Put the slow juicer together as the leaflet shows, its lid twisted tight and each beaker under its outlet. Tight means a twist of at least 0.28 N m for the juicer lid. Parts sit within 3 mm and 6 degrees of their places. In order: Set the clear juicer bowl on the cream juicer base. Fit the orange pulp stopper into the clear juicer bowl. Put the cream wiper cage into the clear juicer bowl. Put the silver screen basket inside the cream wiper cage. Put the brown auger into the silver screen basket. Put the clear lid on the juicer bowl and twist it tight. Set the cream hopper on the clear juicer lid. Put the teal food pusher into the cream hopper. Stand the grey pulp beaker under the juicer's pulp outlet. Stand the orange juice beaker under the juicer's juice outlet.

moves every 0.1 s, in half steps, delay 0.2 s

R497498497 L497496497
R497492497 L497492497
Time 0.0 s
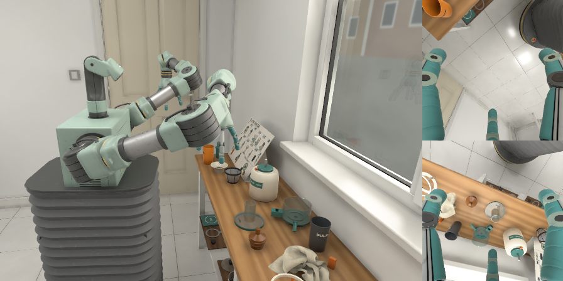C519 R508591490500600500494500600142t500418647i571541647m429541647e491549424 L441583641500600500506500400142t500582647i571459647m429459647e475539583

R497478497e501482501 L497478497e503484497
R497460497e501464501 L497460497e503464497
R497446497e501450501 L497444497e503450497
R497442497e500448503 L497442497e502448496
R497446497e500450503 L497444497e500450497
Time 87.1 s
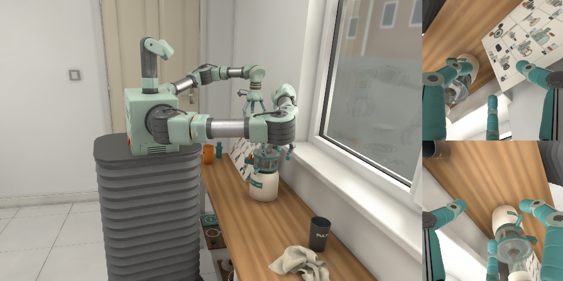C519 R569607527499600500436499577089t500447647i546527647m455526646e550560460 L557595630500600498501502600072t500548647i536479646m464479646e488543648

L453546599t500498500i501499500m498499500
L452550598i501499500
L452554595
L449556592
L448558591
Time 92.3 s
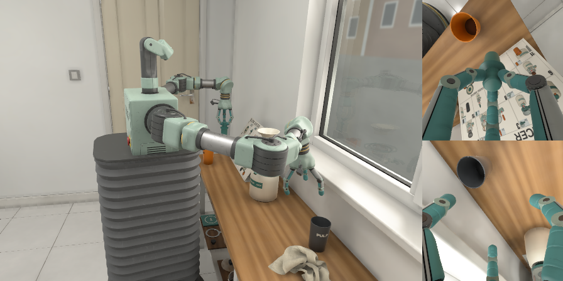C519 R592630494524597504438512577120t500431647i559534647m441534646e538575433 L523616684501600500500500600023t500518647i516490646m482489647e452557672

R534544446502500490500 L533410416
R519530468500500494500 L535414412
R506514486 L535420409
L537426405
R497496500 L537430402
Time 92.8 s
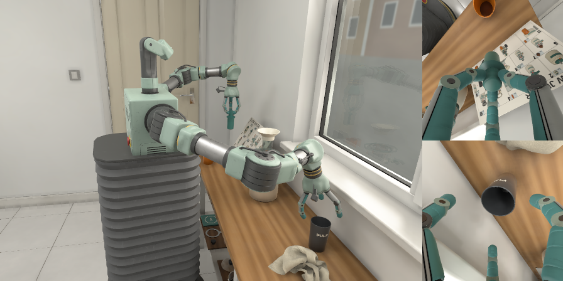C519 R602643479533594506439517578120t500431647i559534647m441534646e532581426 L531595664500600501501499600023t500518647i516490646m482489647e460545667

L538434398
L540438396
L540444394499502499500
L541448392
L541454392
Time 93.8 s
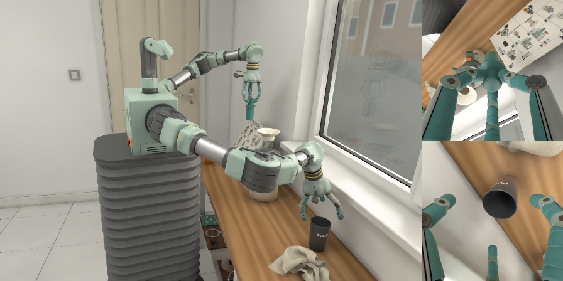C519 R602643479534594505439517578120t500431647i559534647m441534646e532581426 L552568614500600500501500600023t500518647i516490646m482489647e488527639

L543490388
L543498388
L537506399
L529514420
L517524451i485509492m517511491
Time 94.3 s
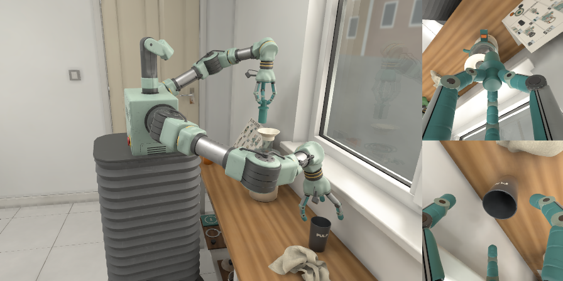C519 R602643478534594505439517578120t500431647i559534647m441534646e532581426 L564565586500600500501500600023t500518647i516490646m482489647e501525615

L505536479
L497534497
L496520504
Lt500491496i490506495m512508494
hold
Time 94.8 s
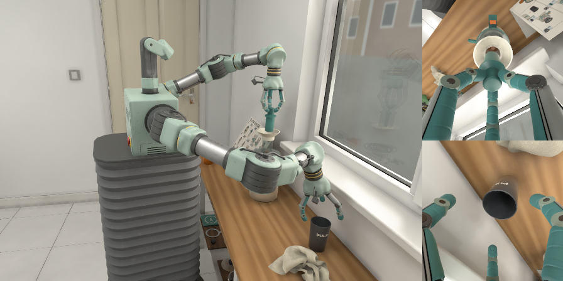C519 R602643479534594505439517578120t500431647i559534647m441534646e532581426 L569572574500600500501500600023t500518647i516490646m481489647e506529606

hold
hold
L494498503
L493500507
L491500508
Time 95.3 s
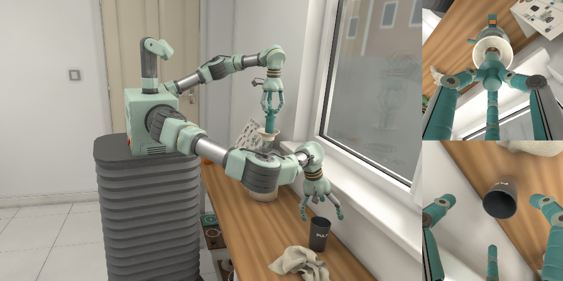C519 R602643478534594505439517578120t500431647i559534647m441534646e532581426 L569573574501600500501500600024t500518647i517490646m481489647e506530606

hold
hold
hold
L493506501
L492512500
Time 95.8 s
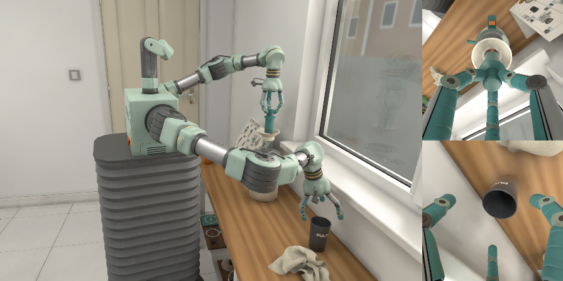C519 R602643479534594505439517578120t500431647i559534647m441534646e532581426 L568573575501600500501500600024t500518647i517490646m481489647e506530607

L493516501500500497500
L494514503
L494518503
L496526501
L496540501
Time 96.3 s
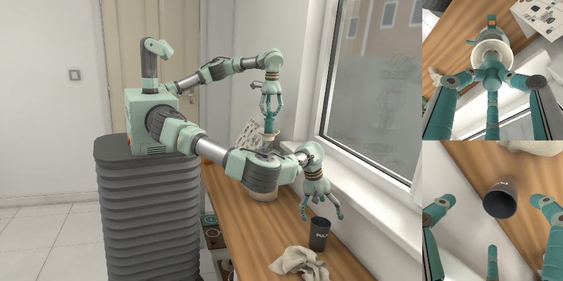C519 R602643479534594505439517578120t500431647i559534647m441534646e532581426 L568576575502600500502500600024t500518647i517490646m481489647e506532610

L496550501
L496558501
L496558501
L496550501
L496536501
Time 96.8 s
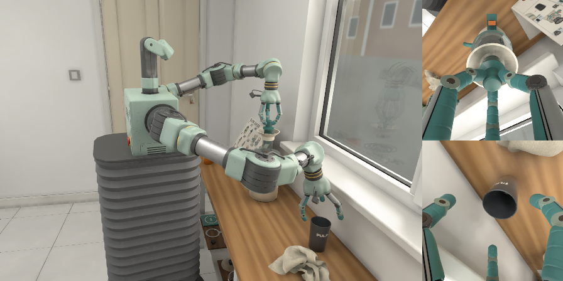C519 R602643479534594505439517578120t500431647i559534647m441534646e532581426 L568588575502600500501500600024t500518647i517490646m481489647e507538614

L496518501
L496506501
hold
hold
R497516503t500511500i493496500m508495500 Lt500495498i495503498m506505497
R498538504t500514500i490494500m511494500 Lt500501500i499500500m501500500
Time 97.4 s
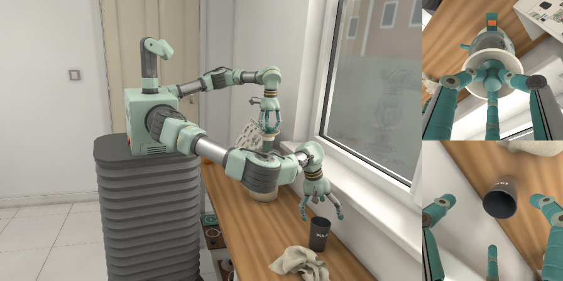C519 R602643479534594505439517578120t500431647i559534647m441534646e532581426 L568595575502600500501500600024t500518647i517490646m481489647e508543616

R498556504i490494500m511494500 Lt500502500i501499500m499499500
R498558504i490494500m511494500 Lt500503500i502499500m498499500
R497550503t500502500i490494500m511494500 Lt500503500i503498500m497498500
R497538503t500503500i490494500m511494500 Lt500508500i507496500m493496500
R496522501t500506500i490494500m511494500 L496498501t500510500i509495500m493496500
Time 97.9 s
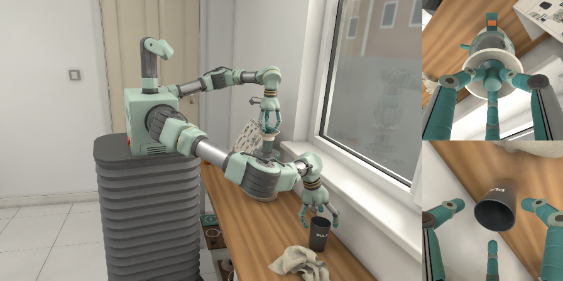C519 R603654479533594505439517578092t500445647i547527647m455526646e532586427 L568595575502600500501500600029t500521647i518489647m479488647e508543616

R496512501t500508500i490494500m510494500
R497502500t500510500i490494500m504497500
Rt500512500i500501500m499500500
Rt500501500i497499500m503499500
Rt500504499i492495498m511495498
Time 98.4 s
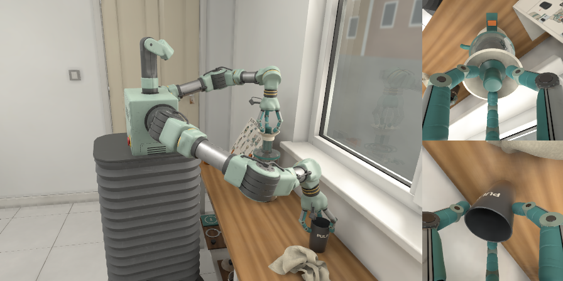C519 R602659479534594505439517578069t500454647i536520647m465519647e532589428 L568595575502600500501500600048t500532647i527484647m472484647e508543616

Rt500507498i485490496m517491496
Rt500510498i484490495m517491495
hold
R494488503i484492496m515493496 L496486501t500508500i507497500m494496500
R491474505 L496464501t500516500i514492500m487492500
R474460516501502499500 L488452514t500523500i520489500m480488500
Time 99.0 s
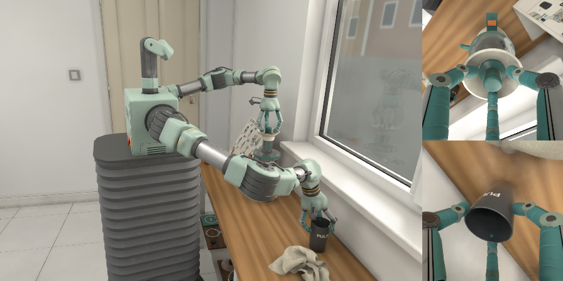C519 R602659479533594505439517578067t500455646i536520646m467518646e532589428 L568595575502600500501500600049t500532647i528484647m472484647e508543616

R447454534501504499500 L472454535t500526500i523487500m477487500
R422454552500508500500 L453466564501498499500t500522499i520488499m480488499
R408454565500510500500 L435476586503498497500i513492499
R405456571500512500500 L428486601503500494500
R405458574500512500500 L425496604503500494500t500502500
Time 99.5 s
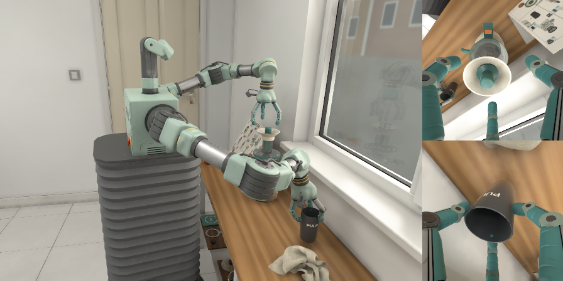C519 R592651486534594505442517580067t500455646i536520646m467519646e531586426 L562586583503600501501499600113t500565647i555468647m445468647e504538621

R405462577499514501500e533492541 L425504601503500494500m499500500e431516599
R406464578499516501500e542490553 L427512600504500493500
R407468580499518501500 L428522598504500493500
R407468582500518500500e553486585 L428528598506500492500
R409470587500518500500e558468602 L429536597506500492500
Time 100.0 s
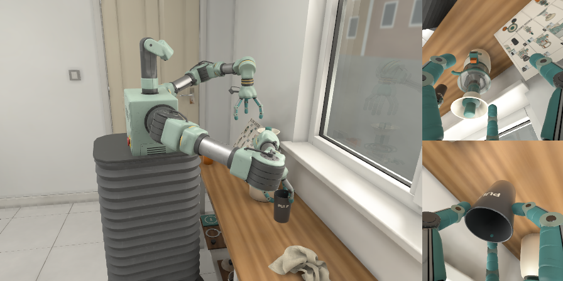C519 R569642504534594500452517586066t500455646i536520646m467519646e537584433 L545587607508600504501496600121t500569646i559466646m441466647e487539646

R411472587500518500500e556462618 L429540597506500492500
R415476591499520501500e552472633 L430546594504500493500
R417480593500520503500 L432552592506500492500
R420484595501520501500 L435556589506500492500
R424488600501520501500i484493496m516494496e516488656 L437558587506500492500
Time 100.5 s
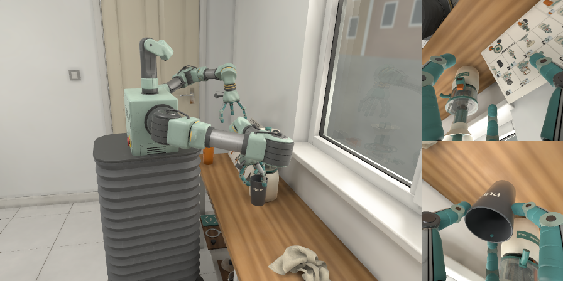C519 R549636524534594494466518592066t500455646i536520646m467519646e549577458 L529596631515598508500492600121t500569647i559466646m441466647e465547665

R429492603500520500500e506488654 L437562585506500492500
R434498604500520500500 L437566582506500492500
R440504609500520500500 L440570579506498492500
R447510610501518501500 L443574576504500493500
R460518612501518501500 L444578575504500493500
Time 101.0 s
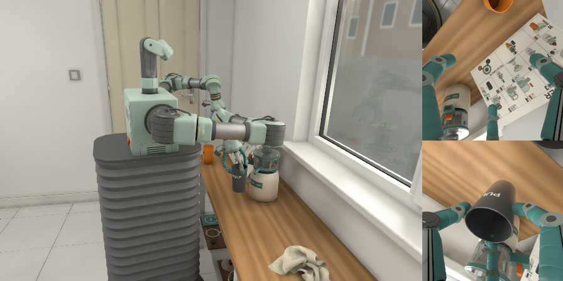C519 R531634549533594489482518597066t500455646i536520646m467519646e552575495 L514612652523597512500488599121t500569647i559466646m441466647e440558675

R469526612501516501500 L444580572504500493500
R483534613503516500500 L449582568504500493500
R496542612501514499500 L450584564504500493500
R513550606501512499500e448526582 L458576554
R528558600501510499500e449526571 L468562539
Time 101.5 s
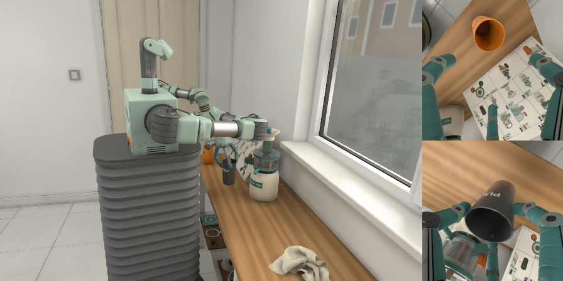C519 R523641577530594484497518598066t500455646i536520646m467519646e543581524 L502632670528595515499485599121t500569647i559466646m441466647e418568677

R539558582503508500500 L482540522501500499500
R544552558503506500500 L491518508
R547536524 L497502500
R551522493
R552512473
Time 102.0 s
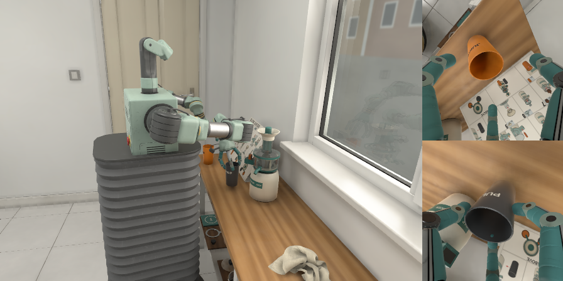C519 R531654597529594481505518598066t500455646i536520646m467519646e532588540 L496644678530594516499483599121t500569647i559466646m441466647e411571676

R549508467500500500500
R536504474
hold
hold
hold
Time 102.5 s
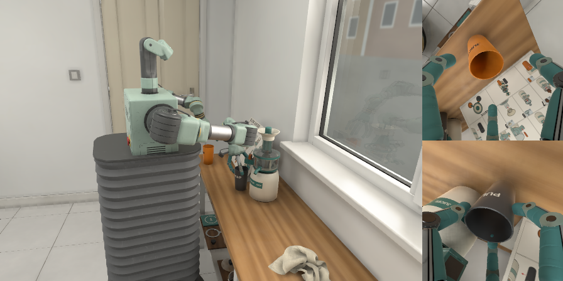C519 R542657592529594482505518598066t500455646i536520646m467519646e535590535 L496644677530594516499483599121t500569647i559466646m441466647e410571676

hold
hold
hold
R502496496 L502496496
R500496494i483494496m516495496 L503494494
R500496494 L502494493
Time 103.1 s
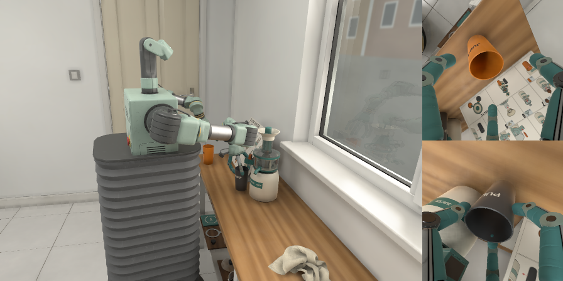C519 R542657592529594482505518598066t500455646i536520646m467519646e535590534 L496644678530594516499483599121t500569647i559466646m441466647e410571676

hold
hold
L500498497
hold
R500498497
R504500493504500502500
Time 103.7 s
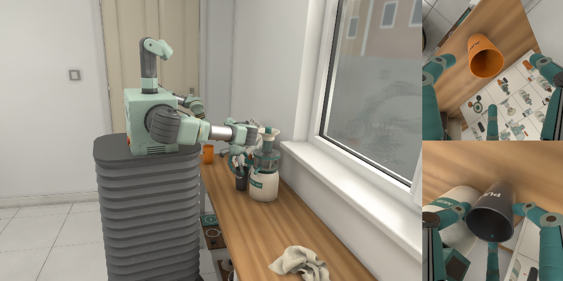C519 R542657592529594482505518598066t500455646i536521647m467520646e535590534 L497643677530594516499483599121t500569647i559466646m441466647e411571676

R506504492
R504508493504500502500
R500508497501500501500
R500504497
hold
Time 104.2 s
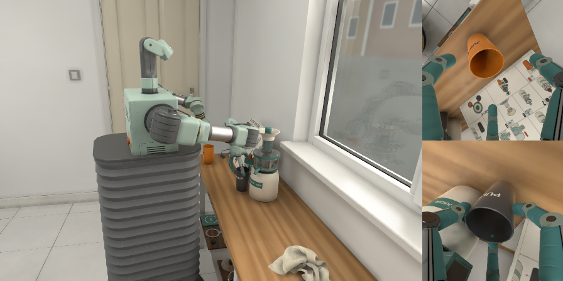C519 R543658591528595484504516599066t500455646i536521647m467520646e536591532 L497643677530594516499483599121t500569647i559466646m441466647e411571676

hold
Rt500508499i485494497m515495496 L499516499t500497500i498501500m501501500
Rt500504500i493497499m507498499 L499536499t500489500i491506500m509505500
Rt500499500i501500500m499500500 L497554500t500488500i489507500m510506500
Rt500498500i501501500m499501500 L497558500t500491500i489507500m510506500
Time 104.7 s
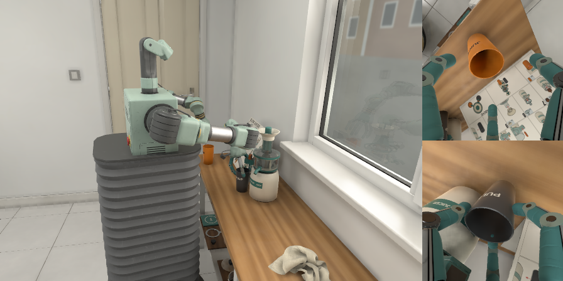C519 R543659591527595484504516599066t500455646i536521647m467520646e536592532 L497644677530594516499483599120t500568647i559466646m441466647e411571676

Rt500497500i502501500m498501500 L497552497t500495500i489506500m510506500
Rt500496500i503502500m497502500 L497540497t500497500i489506500m511506500
Rt500491500i510506500m488507500 L499522499501498499500t500495500i489506500m511506500
Rt500493500i509505500 L500510497t500493500i490506500m510506500
Rt500497500 L500502497t500491500i490506500m510506500
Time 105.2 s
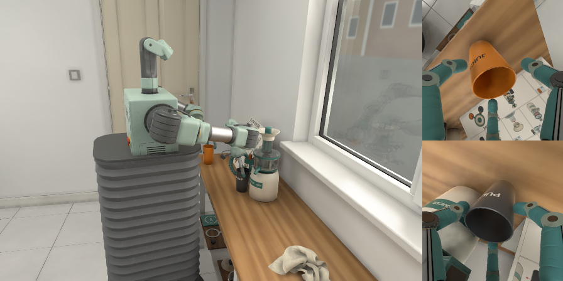C519 R543659591527595484504516599073t500452646i538522647m464521647e536592532 L497657677530594516499483599088t500555647i543475646m456475647e414574676

Lt500489500i496502500m509505500
Lt500488500i502499500m499499500
Lt500498500i496502499m504502499
Lt500496499i489507497m510507497
Lt500493498i482511495m517512495
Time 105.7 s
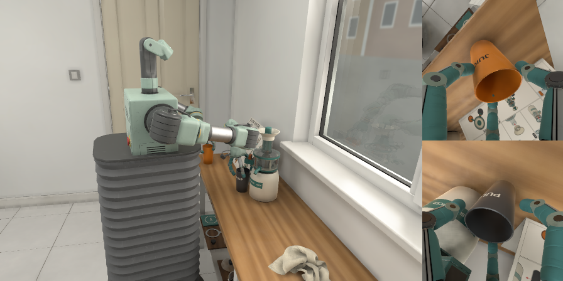C519 R543659591527595484504516599092t500446646i547527647m453527647e536592532 L497659677530594517498483599068t500545647i534480647m465479647e415575676

Lt500490498i484509495m516510495
R494484500 L500488494i485507496
R487458504 L502474490m515508496
R476426506 L506466469
R464402506 L514466440500498500500e528492504
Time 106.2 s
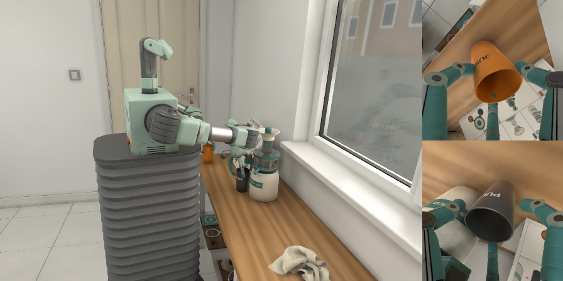C519 R543659591527595483504516599092t500446646i547527647m453527647e536591532 L497659677530594517498483599066t500546647i532482646m466481646e415575676

R453390494501500501500 L522474410500496500500
R447390479 L527476392500494500500
R445396459501500504500 L527482380500494500500
R444404440501500504500 L527484378500492500500
R448416422501500504500 L527486378500492500500e609508490
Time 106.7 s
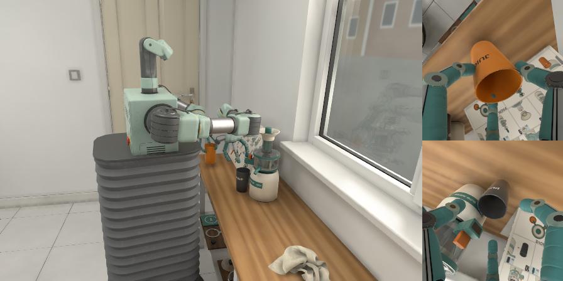C519 R534637591527595484504515599092t500446646i547527647m453527647e538577533 L501653663530594518495483598066t500546646i532482646m466481646e422574677

R457428405501500504500 L525486378500492500500
R472442395501502504500 L525486378500490500500
R486454384501502504500 L523490376500490500500
R503468378501500504500 L525490378500490500500
R519482377503500506500 L523492379500490500500i485506496m515508496e636514437
